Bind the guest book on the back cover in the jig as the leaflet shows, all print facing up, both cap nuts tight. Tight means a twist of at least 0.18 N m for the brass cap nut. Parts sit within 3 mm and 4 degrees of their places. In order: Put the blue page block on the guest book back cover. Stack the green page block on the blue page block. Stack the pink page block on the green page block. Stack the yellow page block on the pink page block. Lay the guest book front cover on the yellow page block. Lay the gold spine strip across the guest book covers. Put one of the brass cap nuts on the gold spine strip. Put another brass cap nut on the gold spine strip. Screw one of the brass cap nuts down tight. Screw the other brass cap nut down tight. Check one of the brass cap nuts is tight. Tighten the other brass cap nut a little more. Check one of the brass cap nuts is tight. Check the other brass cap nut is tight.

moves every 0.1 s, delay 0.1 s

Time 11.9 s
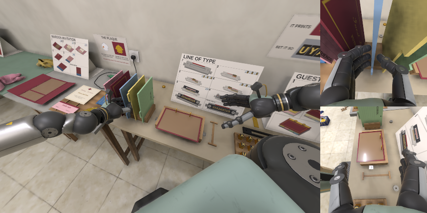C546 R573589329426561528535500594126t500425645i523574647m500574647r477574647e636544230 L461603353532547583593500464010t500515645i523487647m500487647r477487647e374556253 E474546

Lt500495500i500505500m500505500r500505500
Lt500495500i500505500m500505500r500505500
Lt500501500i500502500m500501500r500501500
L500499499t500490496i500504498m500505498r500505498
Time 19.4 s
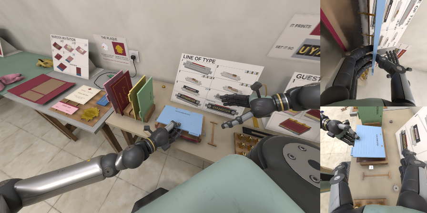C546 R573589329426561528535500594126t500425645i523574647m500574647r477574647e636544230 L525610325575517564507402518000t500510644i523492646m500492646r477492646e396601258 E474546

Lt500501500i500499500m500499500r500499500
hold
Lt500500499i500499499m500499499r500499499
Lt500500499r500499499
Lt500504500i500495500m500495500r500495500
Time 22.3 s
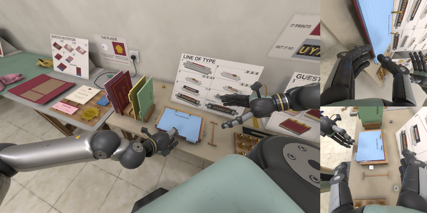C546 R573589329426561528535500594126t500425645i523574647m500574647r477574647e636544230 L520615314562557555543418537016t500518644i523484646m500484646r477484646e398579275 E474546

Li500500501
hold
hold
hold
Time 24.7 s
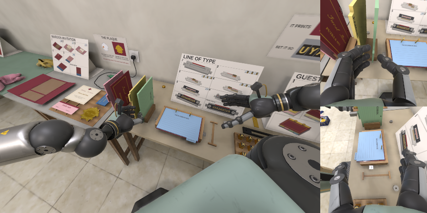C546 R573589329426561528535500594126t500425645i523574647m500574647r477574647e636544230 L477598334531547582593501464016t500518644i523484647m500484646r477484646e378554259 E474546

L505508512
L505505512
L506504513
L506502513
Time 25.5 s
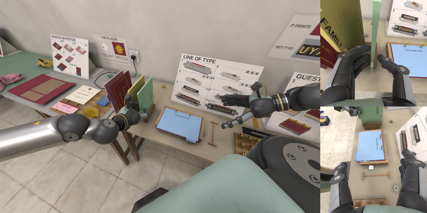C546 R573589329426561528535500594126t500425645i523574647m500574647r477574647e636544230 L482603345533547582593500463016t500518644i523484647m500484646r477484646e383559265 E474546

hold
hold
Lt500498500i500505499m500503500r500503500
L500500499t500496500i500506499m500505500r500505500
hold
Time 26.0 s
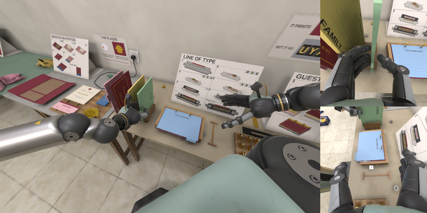C546 R573589329426561528535500594126t500425645i523574647m500574647r477574647e636544230 L482602345533547582593500463016t500518644i523485647m500484646r477485646e383559265 E474546

Lt500496500i500505500m500505500r500505500
Lt500496500i500504500m500505500r500505500
Li500504500m500505500r500505500
Lt500496501i500502500m500505500r500502500
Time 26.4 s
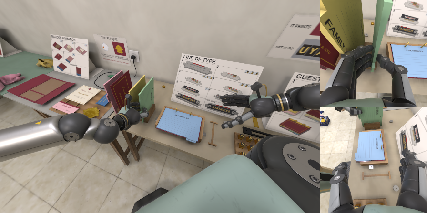C546 R573589329426561528535500594126t500425645i523574647m500574647r477574647e636544230 L482603345532547582593500463005t500513644i523491647m500491647r477491647e383560265 E474546

Lt500497499i500502499m500502499r500503499
Lt500487494i500507497m500507497r500508497
L500499499t500478487i500512494m500512494r500513494
Lt500476485i500514493m500514493r500514493
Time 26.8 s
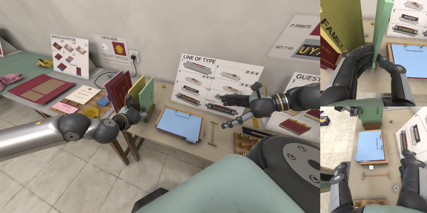C546 R573589329426561528535500594126t500425645i523574647m500574647r477574647e636544230 L482603345532547582593500463002t500512645i523492647m500492647r477491647e383559265 E474546

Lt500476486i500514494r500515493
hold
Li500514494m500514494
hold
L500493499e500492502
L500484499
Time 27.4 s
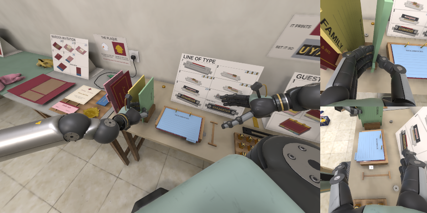C546 R573589329426561528535500594126t500425645i523574647m500574647r477574647e636544230 L482602345532547582593500463000t500510644i523493646m500493646r477492646e383559265 E474546

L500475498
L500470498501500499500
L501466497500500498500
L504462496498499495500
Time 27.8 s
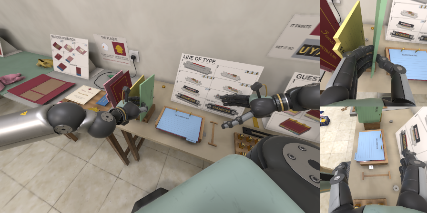C546 R573589329426561528535500594126t500425645i523574647m500574647r477574647e636544230 L482592345533547582593499463000t500510644i523493647m500493646r477492646e384552267 E474546

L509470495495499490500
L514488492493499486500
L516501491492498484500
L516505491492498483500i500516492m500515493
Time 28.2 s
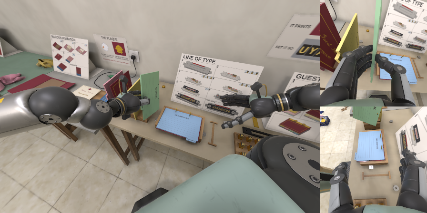C546 R573589329426561528535500594126t500425645i523574647m500574647r477574647e636544230 L488583342540548578592478467000t500510643i523493647m500492647r477492646e385546268 E474546

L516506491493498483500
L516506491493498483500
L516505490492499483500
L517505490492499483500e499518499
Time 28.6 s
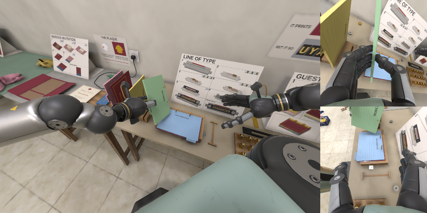C546 R573589329426561528535500594126t500425645i523574647m500574647r477574647e636544230 L496586339550546573583452473000t500510643i523493647m500492647r477492646e385555268 E474546

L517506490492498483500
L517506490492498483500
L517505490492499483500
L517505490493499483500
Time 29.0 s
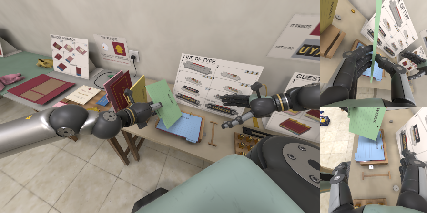C546 R573589329426561528535500594126t500425645i523574647m500574647r477574647e636544230 L502589335558542570571432482000t500510643i523493647m500492647r477492646e386561268 E474546

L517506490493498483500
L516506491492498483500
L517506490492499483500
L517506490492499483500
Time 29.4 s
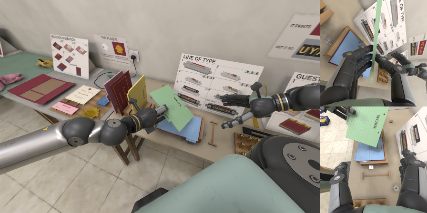C546 R573589329426561528535500594126t500425645i523574647m500574647r477574647e636544230 L511592331567534566549413495000t500510643i523493647m500492647r477492646e388577266 E474546

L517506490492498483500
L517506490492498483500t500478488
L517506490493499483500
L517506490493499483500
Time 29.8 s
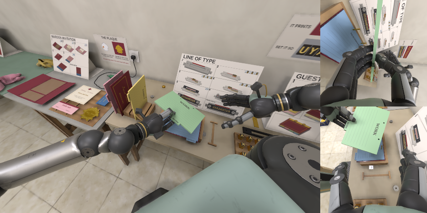C546 R573589329426561528535500594126t500425645i523574647m500574647r477574647e636544230 L519595328573524564525404508000t500510644i523493647m500492647r477492646e392590263 E474546

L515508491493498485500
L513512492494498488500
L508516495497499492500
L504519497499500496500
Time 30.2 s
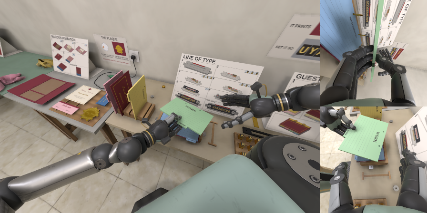C546 R573589329426561528535500594126t500425645i523574647m500574647r477574647e636544230 L525600325575517564508402517000t500510644i523493647m500493647r477492646e397603258 E474546

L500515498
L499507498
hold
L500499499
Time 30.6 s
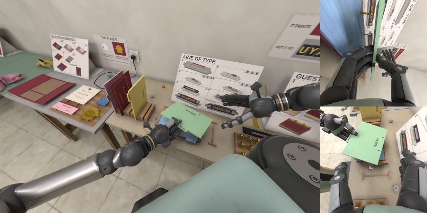C546 R573589329426561528535500594126t500425645i523574647m500574647r477574647e636544230 L525604325575517564507402517000t500510644i523493647m500493647r477492646e397605256 E474546

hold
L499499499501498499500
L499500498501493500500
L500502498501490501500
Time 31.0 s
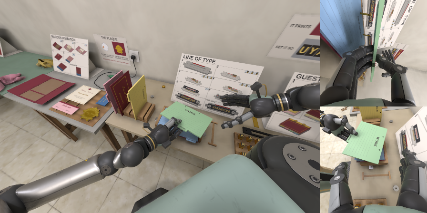C546 R573589329426561528535500594126t500425645i523574647m500574647r477574647e636544230 L525605325572516567506402517000t500510644i523493647m500493647r477492646e399608255 E474546

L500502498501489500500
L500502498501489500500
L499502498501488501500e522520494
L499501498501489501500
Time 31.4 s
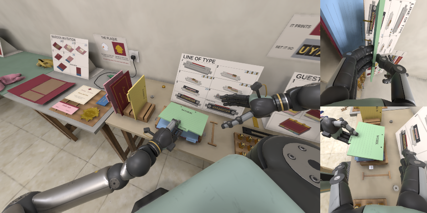C546 R573589329426561528535500594126t500425645i523574647m500574647r477574647e636544230 L524606325561516577504402517000t500510644i523493647m500493647r477492646e405614252 E474546

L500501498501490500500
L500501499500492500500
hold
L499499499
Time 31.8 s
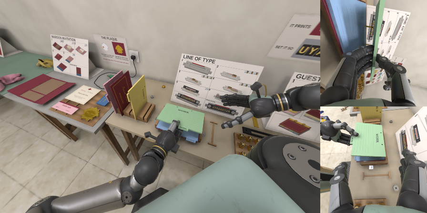C546 R573589329426561528535500594126t500425645i523574647m500574647r477574647e636544230 L524607325551517585503402518000t500510644i523493647m500493647r477492646e415622250 E474546

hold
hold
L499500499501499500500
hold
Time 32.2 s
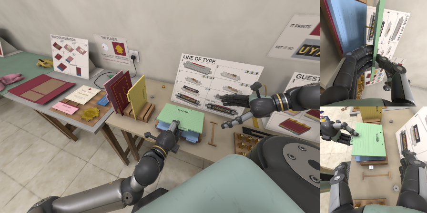C546 R573589329426561528535500594126t500425645i523574647m500574647r477574647e636544230 L523607325550517585503402518000t500510644i523493647m500493647r477492646e415622249 E474546

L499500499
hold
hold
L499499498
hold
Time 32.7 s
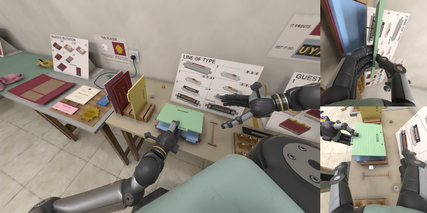C546 R573589329426561528535500594126t500425645i523574647m500574647r477574647e636544230 L523608325550517585503402518000t500510644i523493647m500493647r477492646e415623249 E474546

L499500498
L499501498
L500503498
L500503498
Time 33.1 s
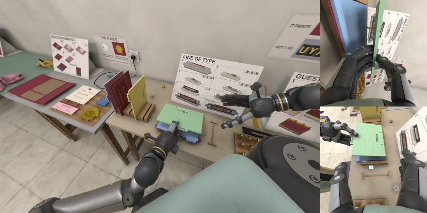C546 R573589329426561528535500594126t500425645i523574647m500574647r477574647e636544230 L523608325550517585503402518000t500510644i523493647m500493647r477492646e415623249 E474546

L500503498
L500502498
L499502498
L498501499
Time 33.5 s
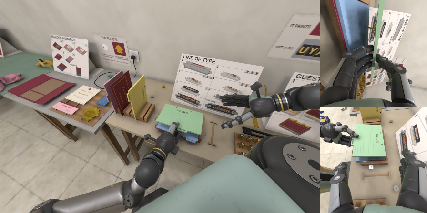C546 R573589329426561528535500594126t500425645i523574647m500574647r477574647e636544230 L523610325550517585503402518000t500510644i523493646m500493647r477492647e415623248 E474546

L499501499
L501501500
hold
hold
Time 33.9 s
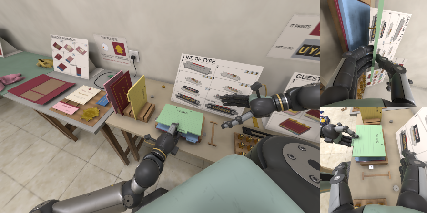C546 R573589329426561528535500594126t500425645i523574647m500574647r477574647e636544230 L523611325550517585503402518000t500510644i523493647m500493647r477492647e415623248 E474546

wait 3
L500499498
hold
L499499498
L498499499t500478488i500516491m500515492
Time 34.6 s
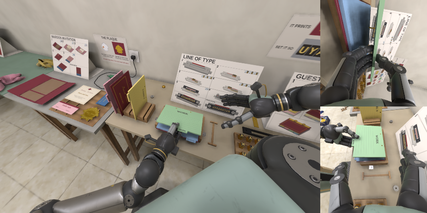C546 R573589329426561528535500594126t500425645i523574647m500574647r477574647e636544230 L523611325550517585503402518000t500510644i523493647m500493647r477492647e415623248 E474546

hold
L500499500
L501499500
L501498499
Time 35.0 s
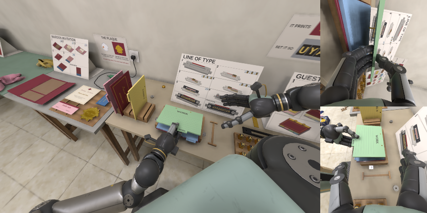C546 R573589329426561528535500594126t500425645i523574647m500574647r477574647e636544230 L523611325550517585503402518000t500510644i523493646m500493646r477492647e415623248 E474546

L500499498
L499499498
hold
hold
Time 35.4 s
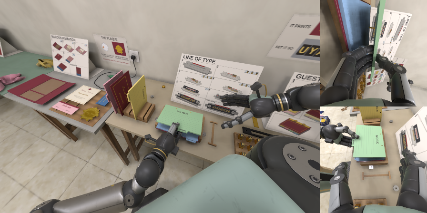C546 R573589329426561528535500594126t500425645i523574647m500574647r477574647e636544230 L523611325550517585503402518000t500510644i523493646m500493646r477492647e415623248 E474546

hold
Lt500489495i500508497m500508497r500508497
Lt500499500i500501500m500501500r500501500
Lt500501500i500499500m500499500r500499500
hold
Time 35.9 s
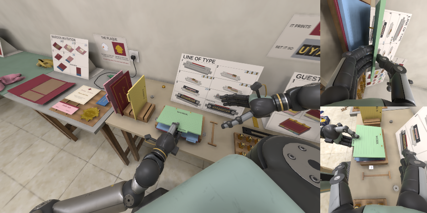C546 R573589329426561528535500594126t500425645i523574647m500574647r477574647e636544230 L523611325550517585503402518003t500512645i523492647m500492647r477492647e415623248 E474546

Lt500500499i500499499m500499499r500499499
Lt500500499r500499499
Lt500504499i500495499m500495499r500495499
Lt500507500i500492500m500493500r500493500
Lt500506501i500493500m500493500
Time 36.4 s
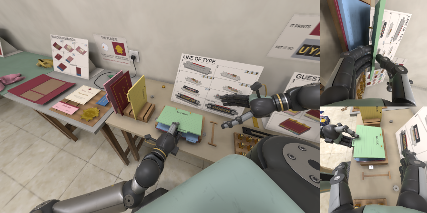C546 R573589329426561528535500594126t500425645i523574647m500574647r477574647e636544230 L523611325550517585503402518008t500514644i523489646m500488646r477488646e415623248 E474546

Lt500503501i500497500m500497500r500497500
Lt500500501
Li500501500m500501500
Lr500501500
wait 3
L499499499499500501500r500501500
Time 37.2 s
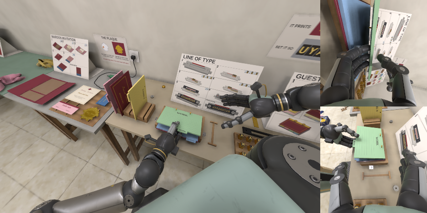C546 R573589329426561528535500594126t500425645i523574647m500574647r477574647e636544230 L523611325550517585503402518017t500518645i523484646m500483647r477483647e415623248 E474546

L499500498496500503500
L499502498492501506500
L499503498488501509500
L499504497487500510500e506498508
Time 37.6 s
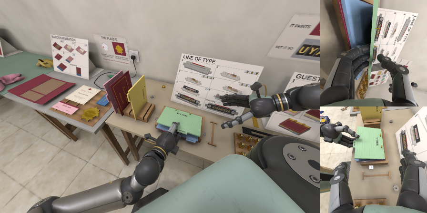C546 R573589329426561528535500594126t500425645i523574647m500574647r477574647e636544230 L523612325549528583510404526017t500518645i523484646m500483647r477483647e415622250 E474546

L499503495487500510500e521514492
L499503494488501510500e542531472
L496504495489500509500
L495505493491500507500i500501500
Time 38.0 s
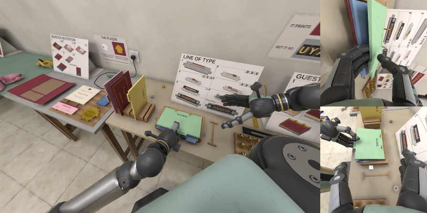C546 R573589329426561528535500594126t500425645i523574647m500574647r477574647e636544230 L523614323544549575523413543016t500518645i523484646m500484646r477484647e424627246 E474546

L495503488495500505500
L494500484498500502500
L492498483
L492495482
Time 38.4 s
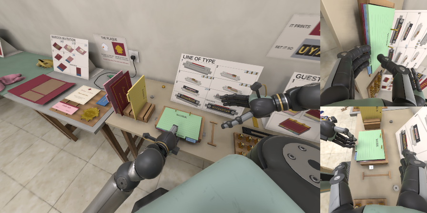C546 R573589329426561528535500594126t500425645i523574647m500574647r477574647e636544230 L520616318541557572528418549016t500518645i523484646m500484646r477483647e437635235 E474546

L493492482
L495490485
L497494492
hold
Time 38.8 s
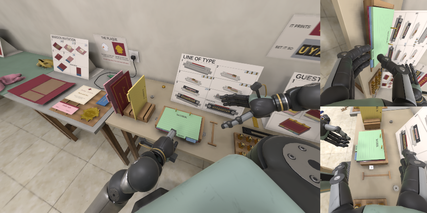C546 R573589329426561528535500594126t500425645i523574647m500574647r477574647e636544230 L518613311541557572528418549016t500518645i523485646m500484646r477483647e436636232 E474546

L499499499
hold
L498498500501500501500
L491494504506500503500
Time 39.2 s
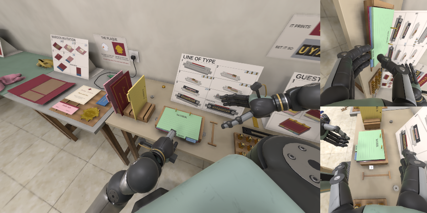C546 R573589329426561528535500594126t500425645i523574647m500574647r477574647e636544230 L518612311541557572528418549016t500518645i523485646m500484646r477483647e437636231 E474546

L486491507509501504500
L486491507509501504500e462478528
L489493505508500504500e463471533
L490493505507500504500e462466534
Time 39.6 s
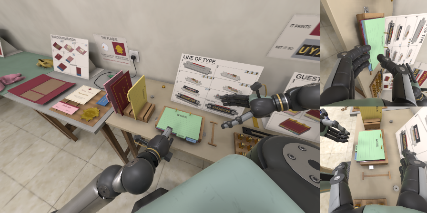C546 R573589329426561528535500594126t500425645i523574647m500574647r477574647e636544230 L513609314538550578533414539016t500518645i523485646m500484646r477483647e422629242 E474546

L490494505506501503500e462459533
L491493504506501503500e461448538
L490493504506501503500e464437540
L487496505506501504500e474443530
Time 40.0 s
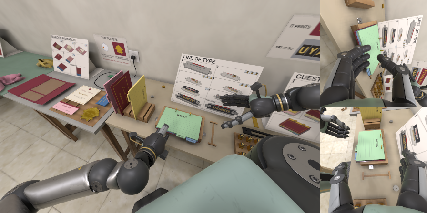C546 R573589329426561528535500594126t500425645i523574647m500574647r477574647e636544230 L508606317536544582538413530016t500518645i523485646m500484646r477484647e404608259 E474546

L487495505505502505500e481451521
L488497504504502505500e485451517
L489496503505502504500e488434518
L489497504505502505500e494425519
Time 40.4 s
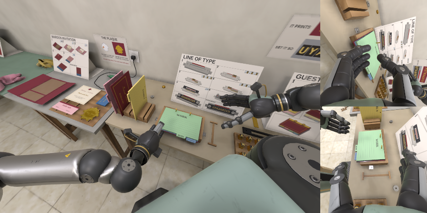C546 R573589329426561528535500594126t500425645i523574647m500574647r477574647e636544230 L503604319535540585544413522016t500518645i523485646m500484646r477484647e394582270 E474546

R500499499 L489496504504502505500e506417518
L486496505504502505500e515410514
L472495510506504511500e505425496
L457494515508507518500e483450476
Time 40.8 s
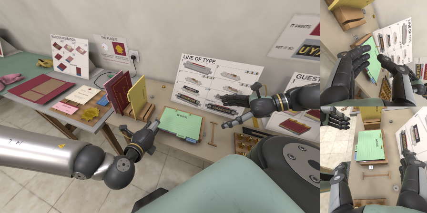C546 R573589329426561528535500594126t500425645i523574647m500574647r477574647e636544230 L498601322535536586552416514016t500518645i523485646m500484646r477484647e396544278 E474546

L449492516507509521500e464473459
L449493516505511522500e455490448
L452495515504511522500e459502448
L453496515504510523500e466506452
